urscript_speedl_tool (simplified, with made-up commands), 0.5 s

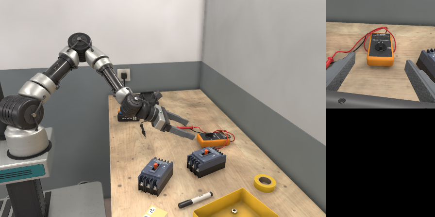R 111 529 995, 86 47 19, 16 10 -98, 103. Camera 617, 0 40 92, 100 0 0

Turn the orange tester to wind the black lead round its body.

speedl(in_tool([-0.001, -0.001, 0.002, -0.01, 0.01, -0.04]), a=5)
rq_move(50)
